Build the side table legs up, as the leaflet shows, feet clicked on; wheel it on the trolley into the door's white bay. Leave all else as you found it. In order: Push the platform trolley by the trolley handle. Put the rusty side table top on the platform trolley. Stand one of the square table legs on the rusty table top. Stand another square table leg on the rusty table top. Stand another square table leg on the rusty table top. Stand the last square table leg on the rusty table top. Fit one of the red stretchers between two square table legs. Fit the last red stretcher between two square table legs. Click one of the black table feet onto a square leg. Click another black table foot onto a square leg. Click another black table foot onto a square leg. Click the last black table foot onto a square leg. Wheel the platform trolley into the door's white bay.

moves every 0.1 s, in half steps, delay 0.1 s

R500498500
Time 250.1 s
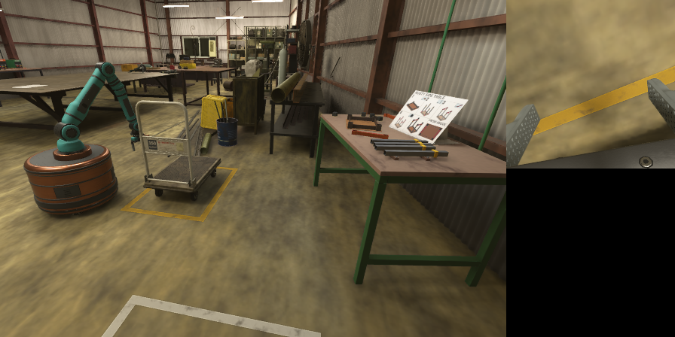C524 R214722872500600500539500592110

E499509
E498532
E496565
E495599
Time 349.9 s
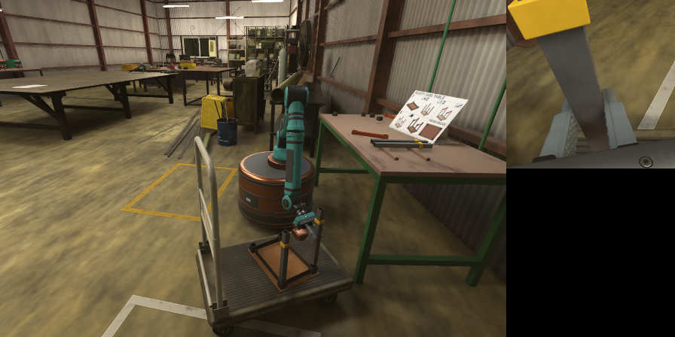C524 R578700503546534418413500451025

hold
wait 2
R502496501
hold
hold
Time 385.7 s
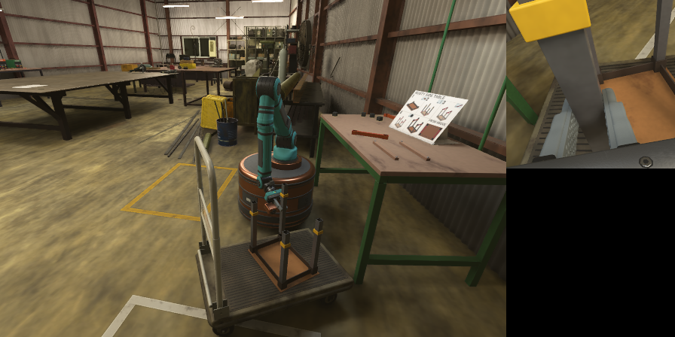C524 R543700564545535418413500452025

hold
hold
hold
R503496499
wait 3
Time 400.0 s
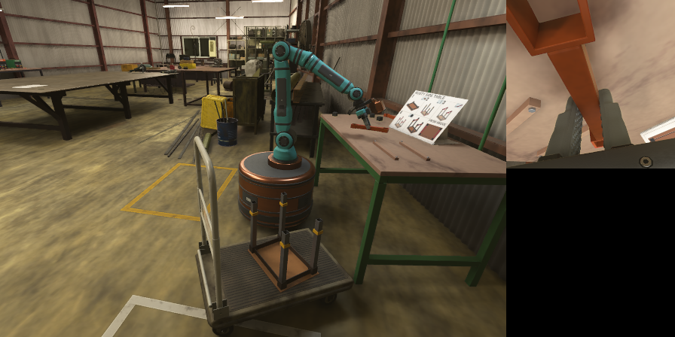C524 R683608659542585468562499579018

R408490402493538495500
R406492402493538496500
R406492402493538496500
R405494402494538498500
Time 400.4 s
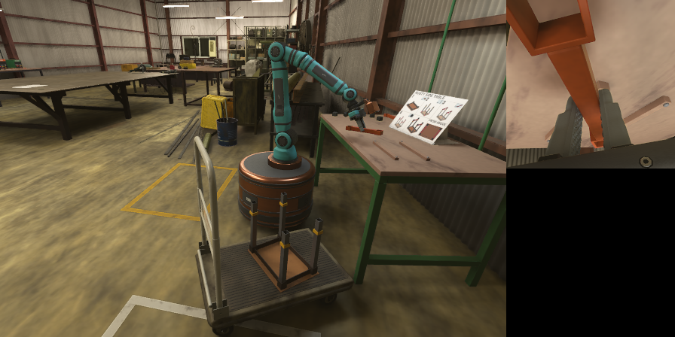C524 R667607641536582456578499562018

R405498404494540498500
R402500405494540498500
R401502407494540499500
R400506409496540500500
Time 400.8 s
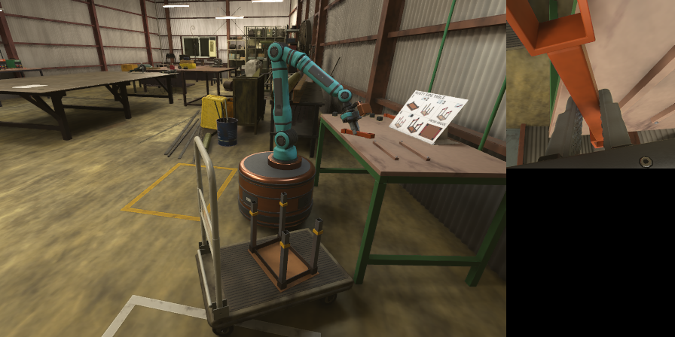C524 R648607621524580445592499539018

R398510412497540501500
R396514415497540501500
R394518417498540501500
R392522420498540502500
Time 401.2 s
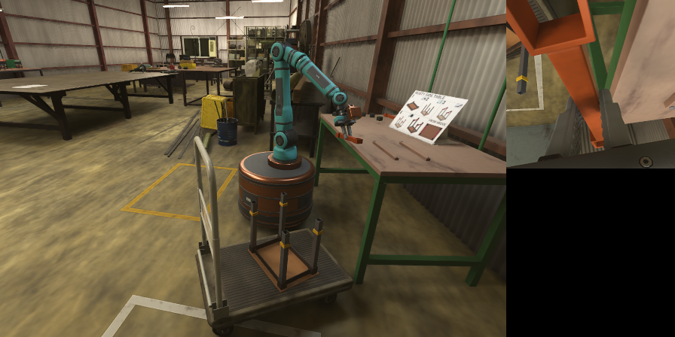C524 R632609607512580441598499518018

R392524423498540502500
R390528428498538500500
R389530434498538500500
R387534436500536500500
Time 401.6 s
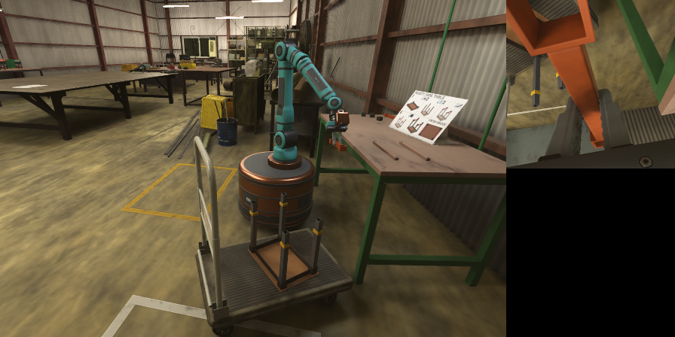C524 R612615593497579439600498494018

R388536440500536500500
R386538443500534500500
R386540446500534498500
R387542450499534498500
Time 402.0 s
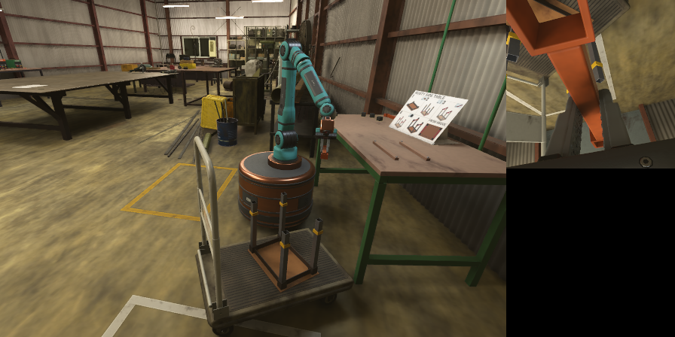C524 R590623581484580442595497469018

R387544450501534497500
R386548454502532499500
R386550457504532498500
R387550459504534498500
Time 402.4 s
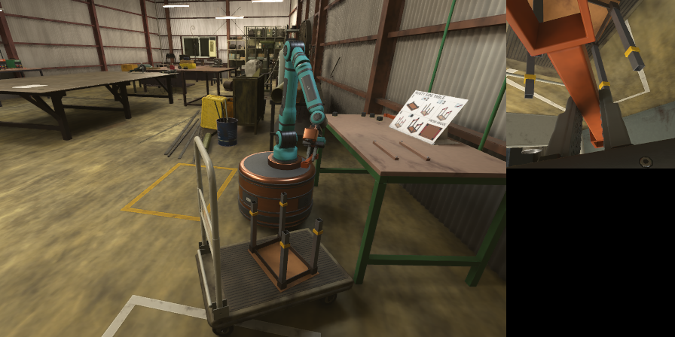C524 R572631573475581447588496453018

R388550458504534500500
R387552459506534498500
R389556460506534498500
R389556462506536498500
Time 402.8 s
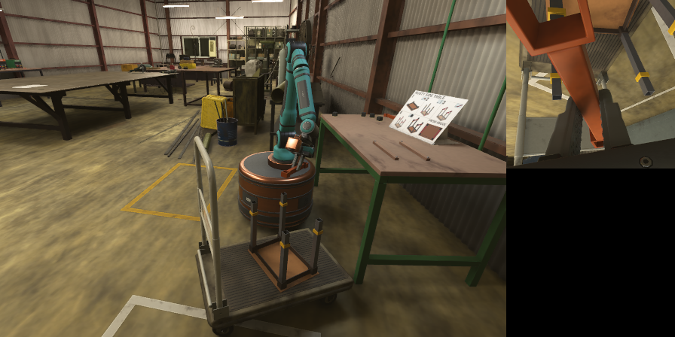C524 R549642564466584457574496433018

R391558464507536499500
R392560464507534499500
R397566466507532498500
R414570471506528499500
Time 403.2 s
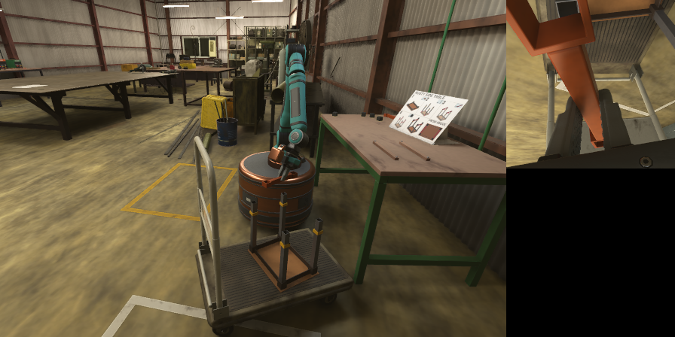C524 R529654557459586470558499418018

R433574480504522501500
R462568490503514499500
R483556497
R497532498
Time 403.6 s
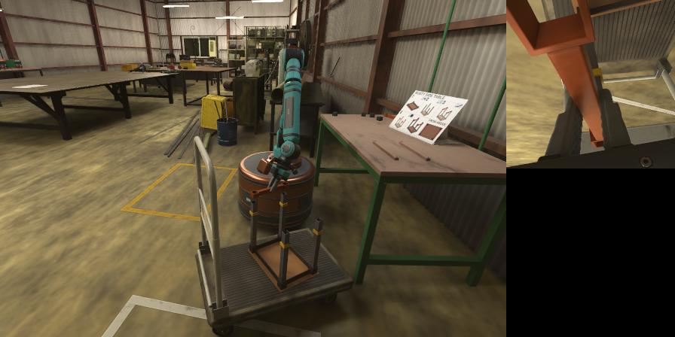C524 R521667554457587476549500413018

R500512500
hold
R499498502
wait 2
R499506502499500502500
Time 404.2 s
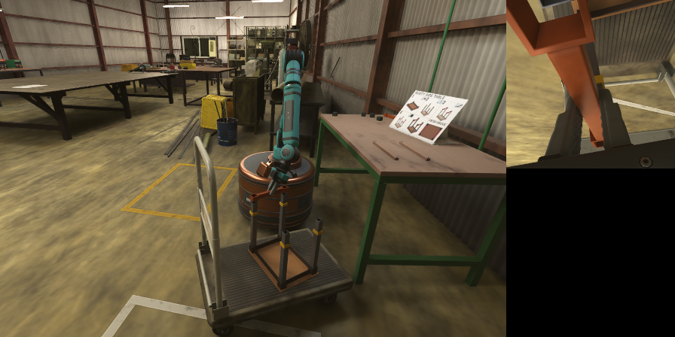C524 R521669554457587476549500413018

R497514501
R497520501
R497520501
R499518502
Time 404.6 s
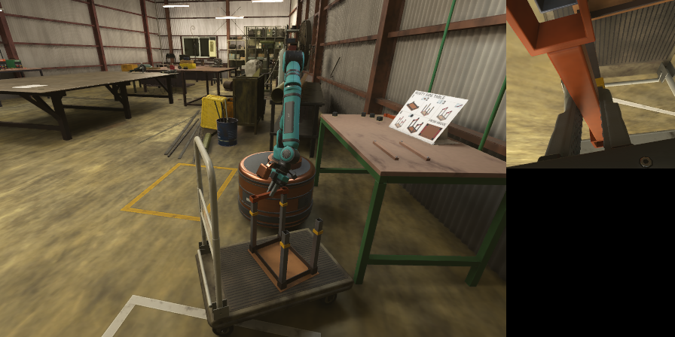C524 R520672554456587476549500413018

R499516502
R501510503
hold
hold
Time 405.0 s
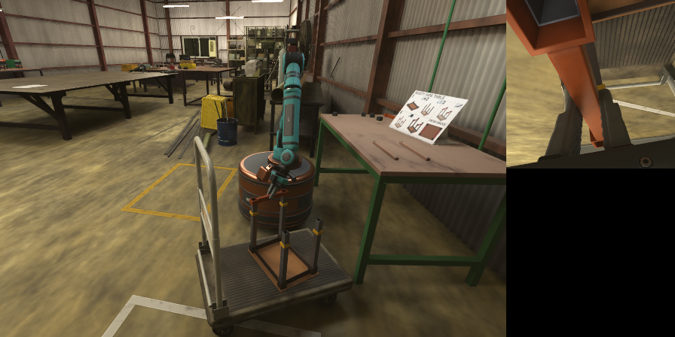C524 R520675554456587476549500413018

R500496500
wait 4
R501496503
hold
hold
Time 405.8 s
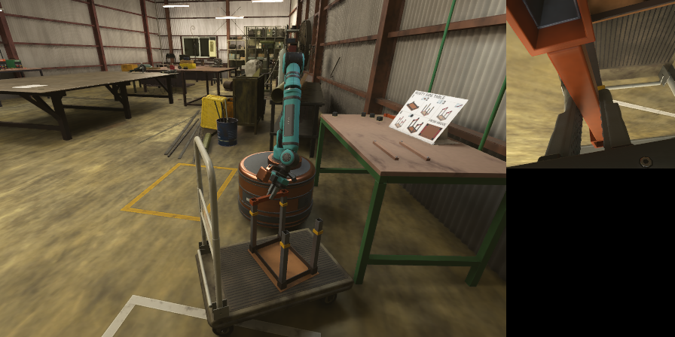C524 R520675554456587476549500413018

hold
R499514502
R499532502
R499546502
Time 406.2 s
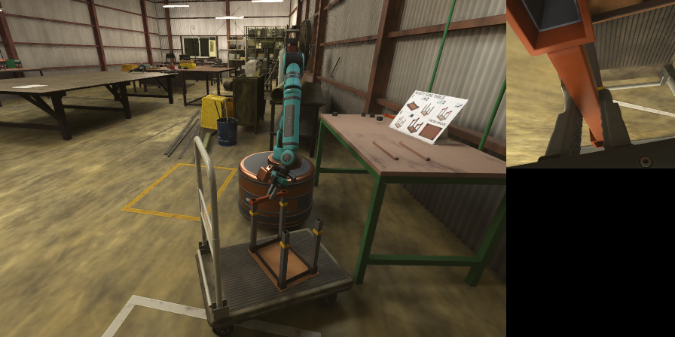C524 R520678554456587476549500413018

R500546500
R500536500
R500526500
R499512502
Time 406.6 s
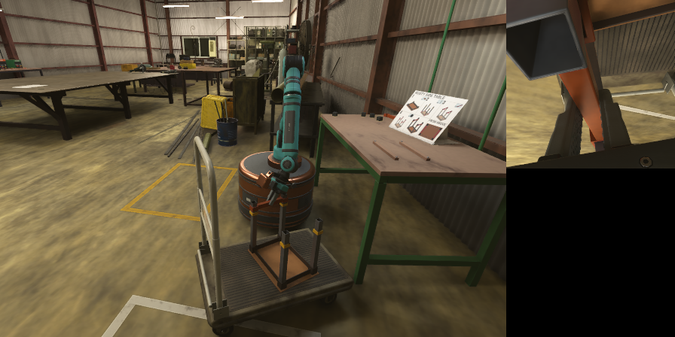C524 R520685554456587476549500413018

hold
hold
hold
R500498500500500500537
hold
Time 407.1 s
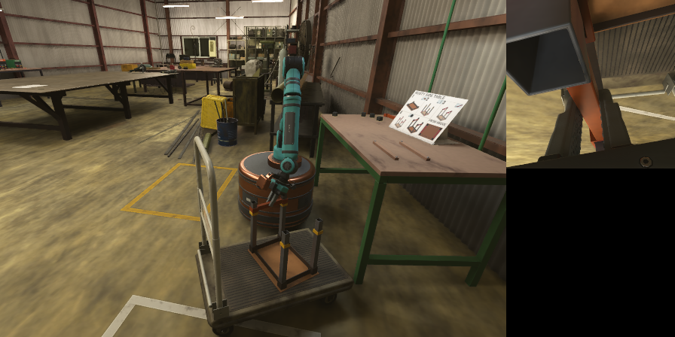C524 R520686554456587476549500413018

hold
hold
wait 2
R499496502
hold
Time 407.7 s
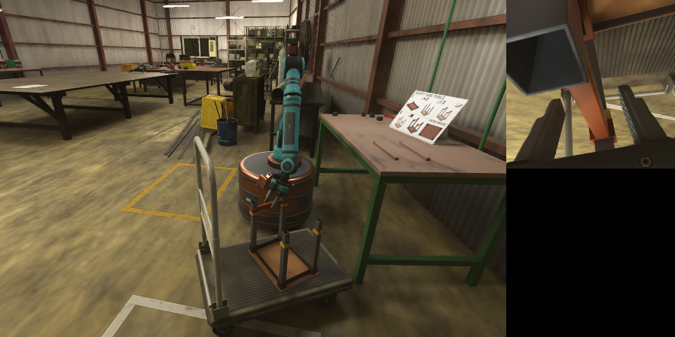C524 R520686554456587476549500413055

R503484504
R508464507
R517434511498500499495
R523412513
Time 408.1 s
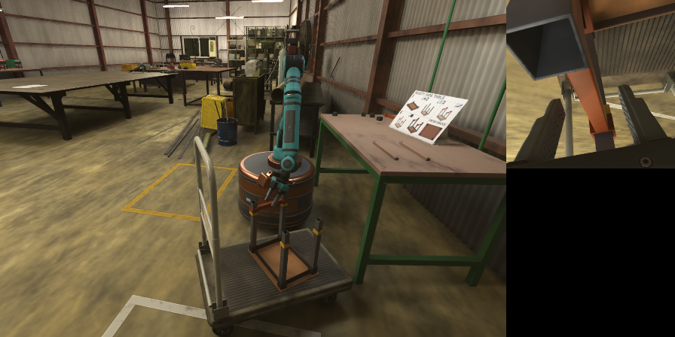C524 R522681555456587476549500413050

R536400518497498501500
R554398523496494503500
R573404529494490503500
R589414533490486506500
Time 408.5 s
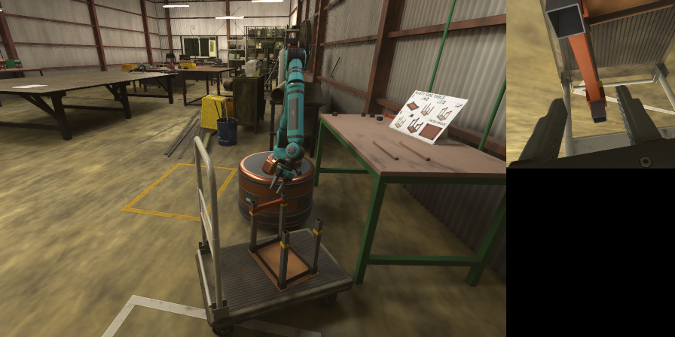C524 R529665558456586473551499414050

R599426536487484506500
R606434538486482508500
R609436539486482507500
R611438537487482505500
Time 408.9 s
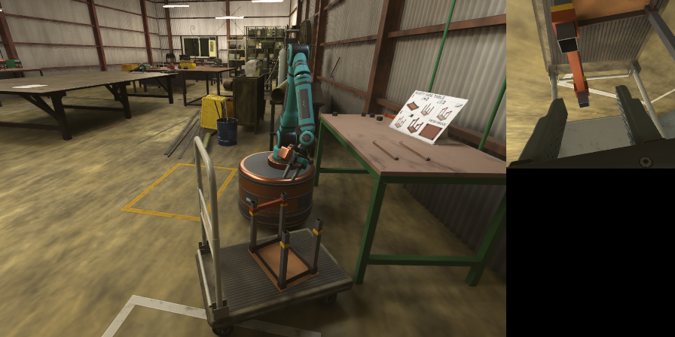C524 R550650566455580460561494421050

R611438536486484505500
R612440537487484503500
R612440538487484502500
R613442539490482502500
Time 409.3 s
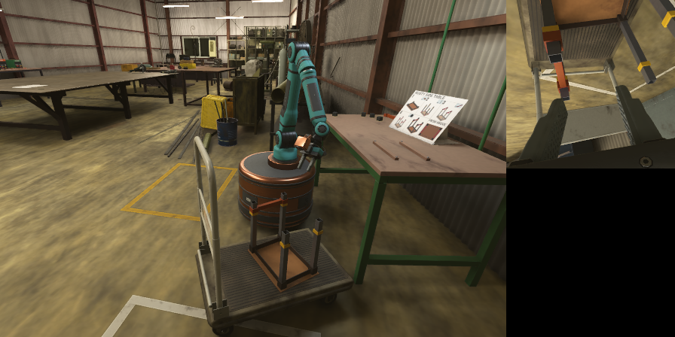C524 R569640572457575450568490427050

R613444541492482500500
R613444543492484500500
R613446548490484498500
R613448552492482497500
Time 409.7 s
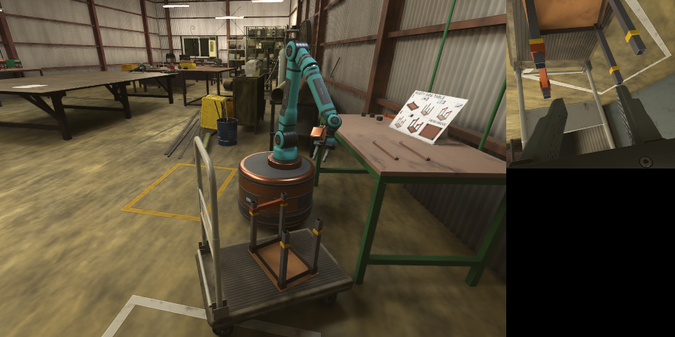C524 R589630579462572441575487435050

R610452556493482495500
R610454558493482495500
R609458563494480495500
R609460568494480495500
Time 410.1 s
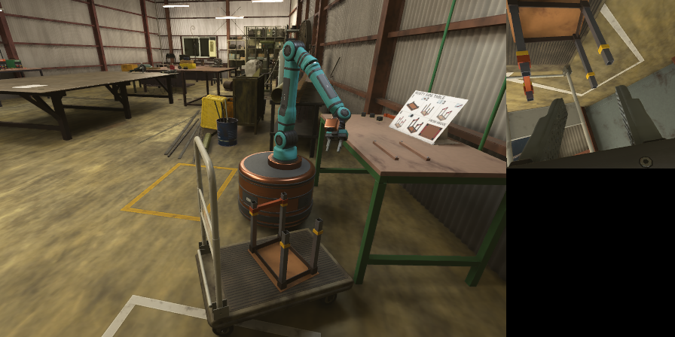C524 R613620591471569433582482446050

R608462573494478494500
R605462577496478493500
R605466581496478493500
R602468585497478490500
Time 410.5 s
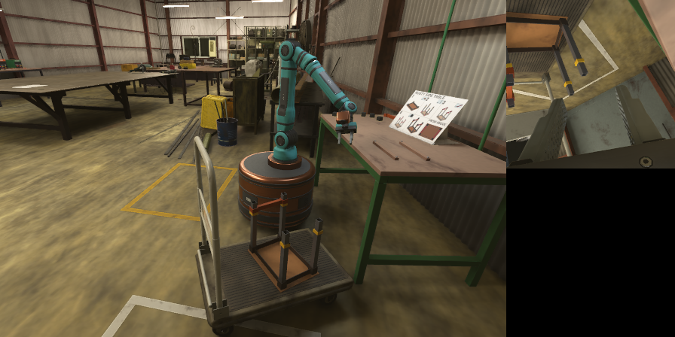C524 R632614605483567428588478458050

R601472587498478490500
R598472591498476490500
R597474593498476490500
R595476596499476490500
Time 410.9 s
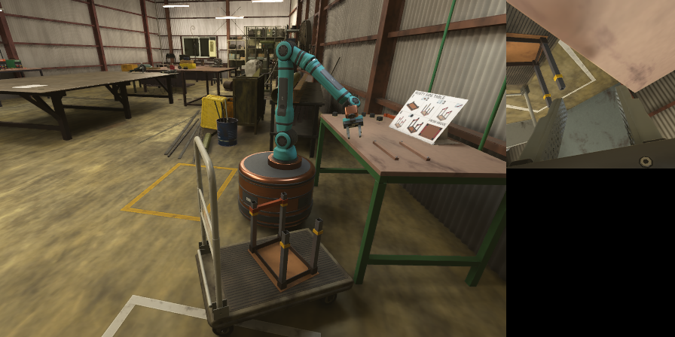C524 R648609620495566425592473470050

R595480596499476490500
R593480599499476490500
R591482600500476490500
R589482603500476492500
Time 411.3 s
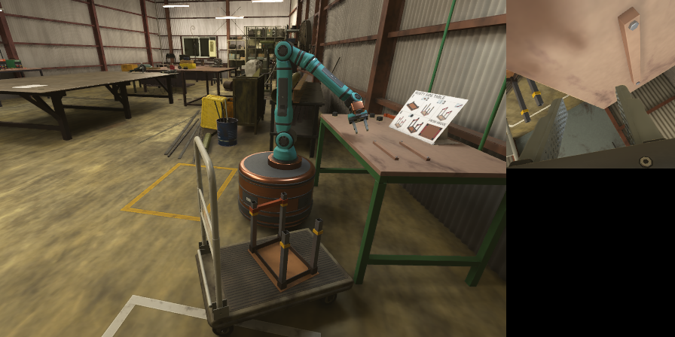C524 R667605640512565425593467486050

R589484604503476491500
R589484604503478492500
R589484605503478492500
R587484606502478492500
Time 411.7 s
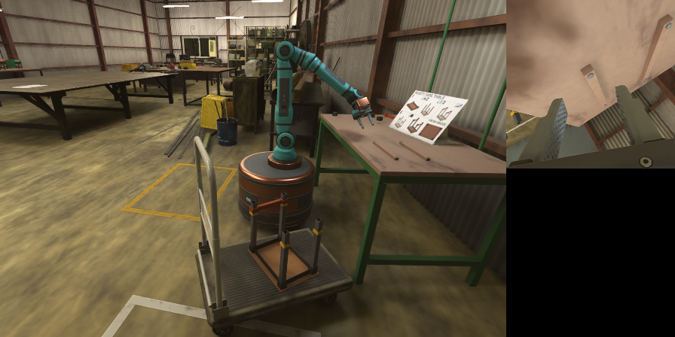C524 R681603657523564427593463497050

R588484606504478492500
R588484605504480494500
R587484604504482494500
R586484605504482496500
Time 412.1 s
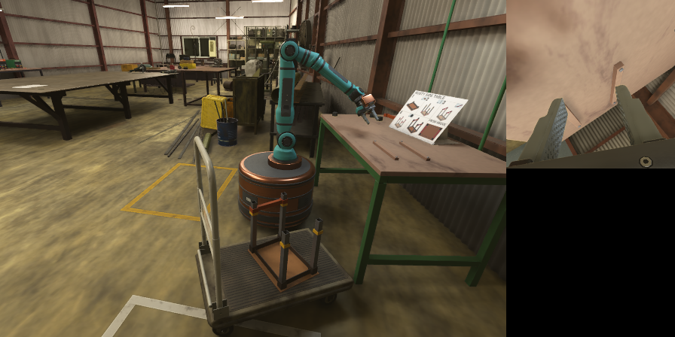C524 R699600678536564432591459509050

R586484607504482496500
R585486608504484497500
R587488606505484497500
R585488606505486497500
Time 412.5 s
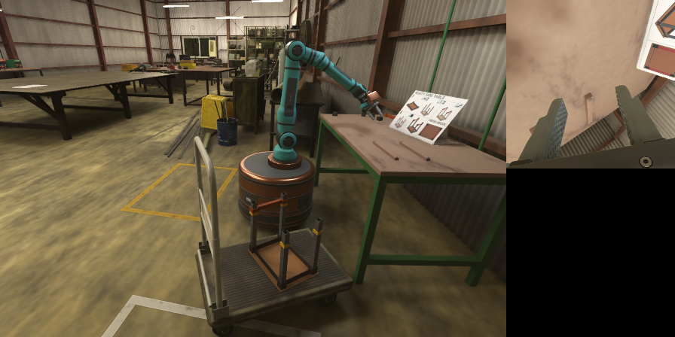C524 R713597696543565437589457517050

R585488606504486499500
R583488606504488499500
R584490606504488501500
R583492605506488501500
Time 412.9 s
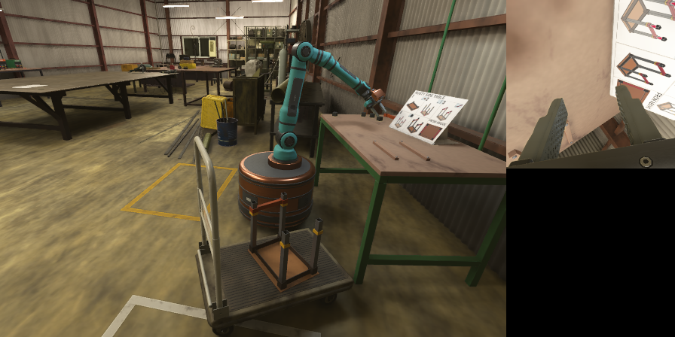C524 R730595718549566443587456523050

R584496605505490503500
R583498604507492506500
R584502604506494508500
R584502602508496509500
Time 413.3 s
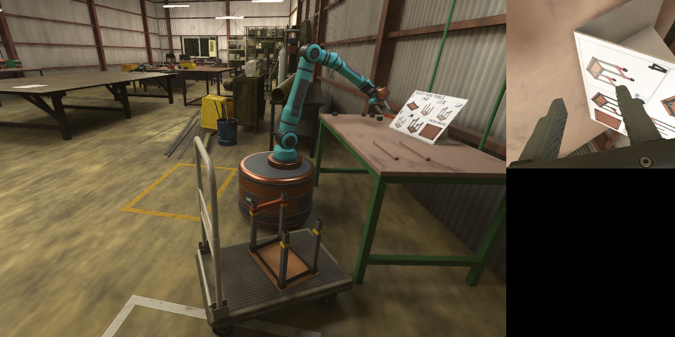C524 R744595735549569447587458526050

R583506600507496511500
R582506602509498513500
R581510599510498515500
R581510601510500517500
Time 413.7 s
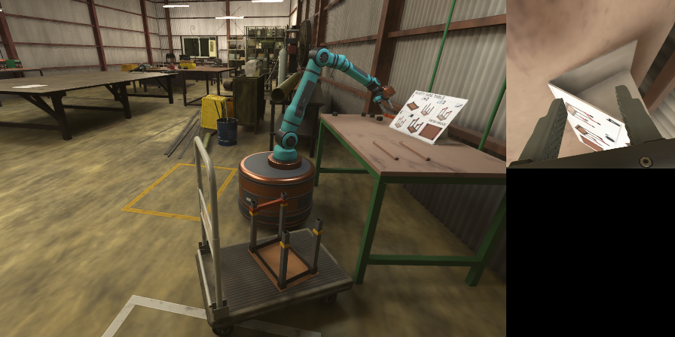C524 R759596754544575451590464526050

R578512599511502520500
R578512600510504524500
R577514601512504526500
R576514603512504528500
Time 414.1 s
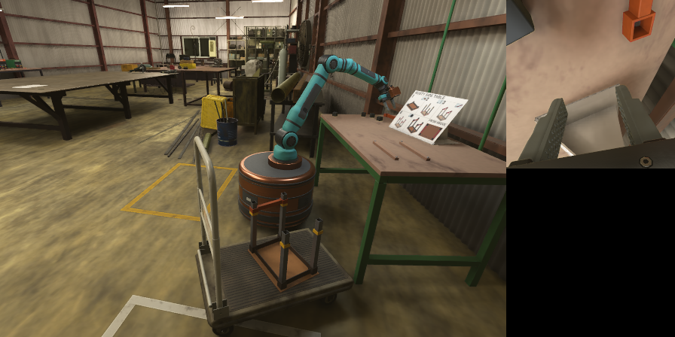C524 R776599775530584456595477522050

R573514601514506528500
R572514601514506530500
R565512593515506527500
R553510577512504523500
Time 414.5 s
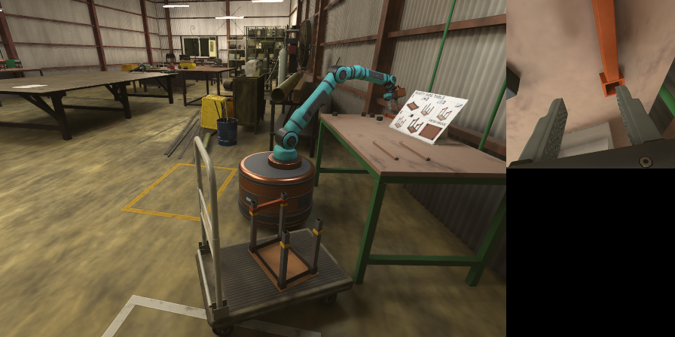C524 R790602794512592462598494517050

R534506552509502516500
hold
R503498507
hold
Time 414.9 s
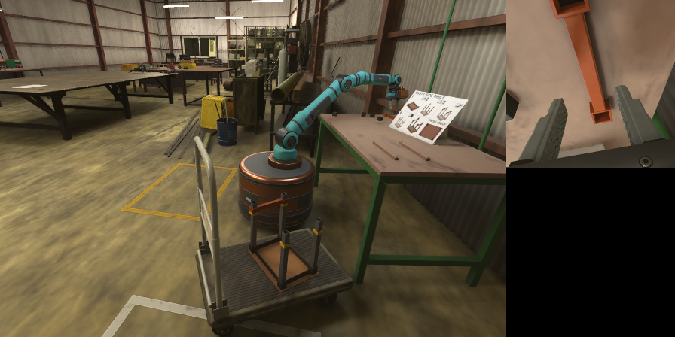C524 R794604801505594466599500516050

hold
hold
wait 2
R497494495
hold
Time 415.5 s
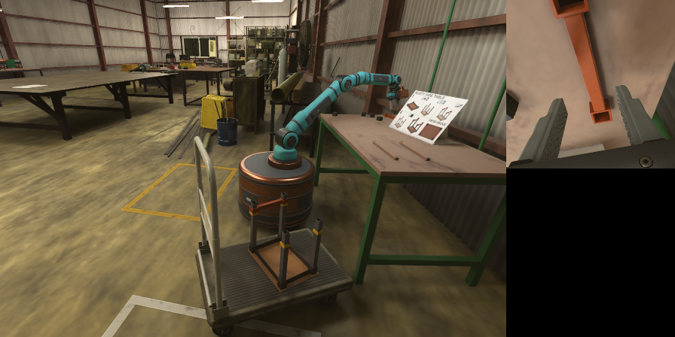C524 R794604801505594466599500516050

hold
hold
hold
R499520494
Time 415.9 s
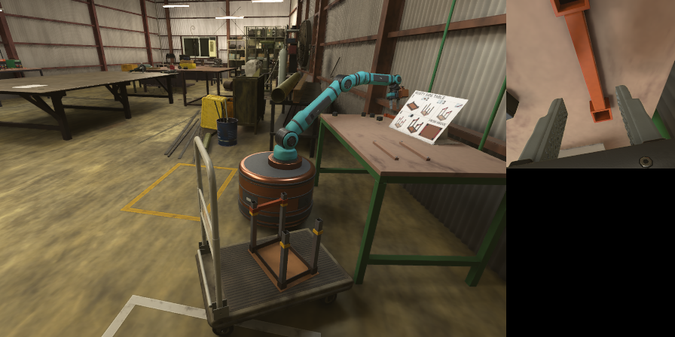C524 R794603801505594466599500516050

R502544490
R502558488
R502552488
R500538490
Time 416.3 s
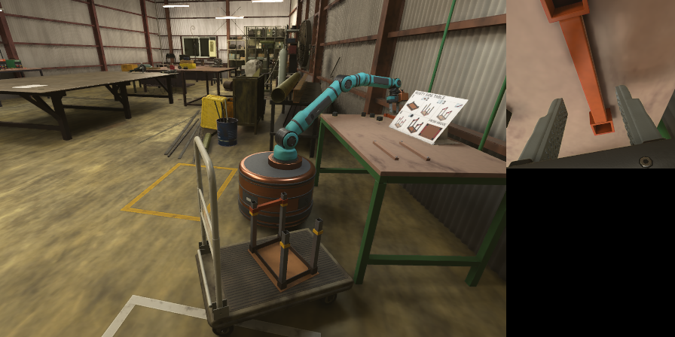C524 R795613799505594466599500516050

R499528492
R499524494
R499524494
R499522492
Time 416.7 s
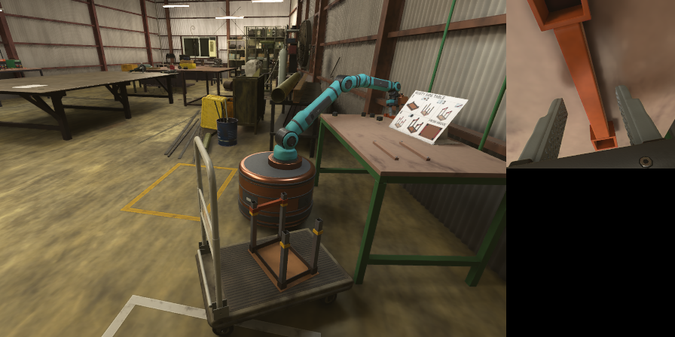C524 R795618798505594466599500516050

R499520492
R499512494
hold
hold
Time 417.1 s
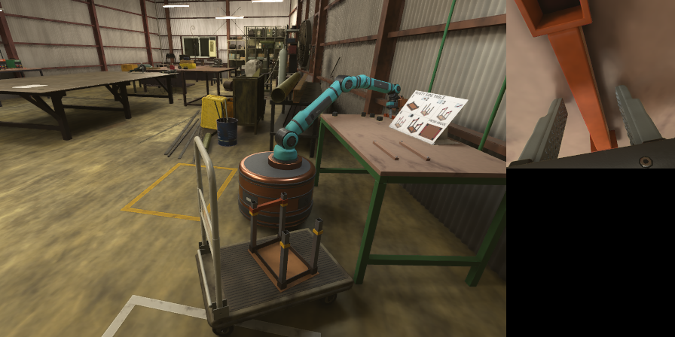C524 R795622797505594466599500516050

R498496500500500500460
R498496500500500500460
R498496500500500500465
hold
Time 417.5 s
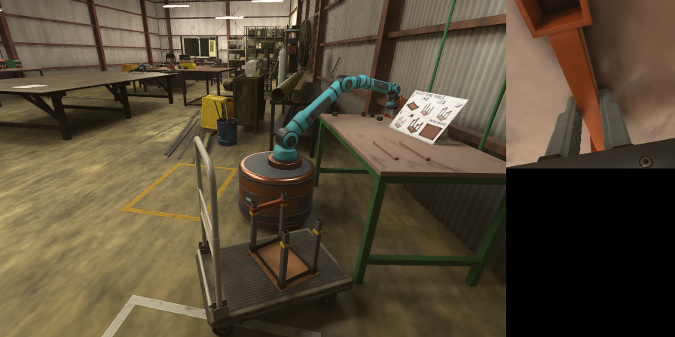C524 R795622797505594466599500516018

R498496498
hold
R498492498
R498472498
R498448498
R498430500
R498430500
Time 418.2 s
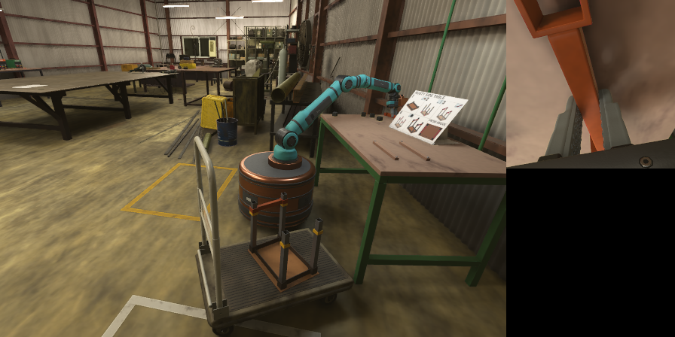C524 R795618797505594466599500516018

R498452500
hold
R498492498
hold
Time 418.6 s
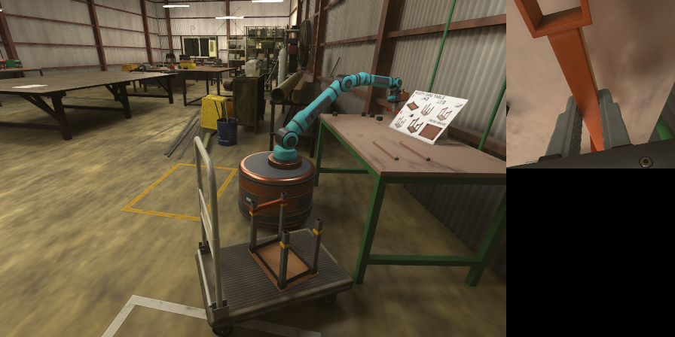C524 R795609797505594466599500516018

hold
R473486481497502491500
R445476463495502483500
R415460446492502474500
